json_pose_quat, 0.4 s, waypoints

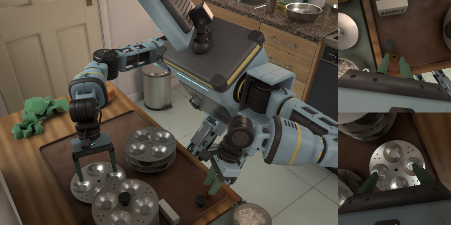R 639 66 55, 10 32 -94, 95 -31 0, 94. L 407 332 57, 30 -14 -94, -44 -90 0, 28. Base. Camera 911 746 796, -52 -62 -59, -77 64 0
{"right": {"position": [0.639, 0.066, 0.055], "rotation": [0.100, -0.797, -0.581, -0.135], "gripper": 0.094}, "left": {"position": [0.407, 0.332, 0.057], "rotation": [0.036, 0.960, -0.223, 0.162], "gripper": 0.028}, "base": [0.000, 0.000, 0.000]}

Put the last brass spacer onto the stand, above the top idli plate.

{"right": {"position": [0.641, 0.065, 0.036], "rotation": [0.099, -0.799, -0.577, -0.135]}, "left": {"position": [0.409, 0.332, 0.037], "rotation": [0.036, 0.960, -0.224, 0.162]}}
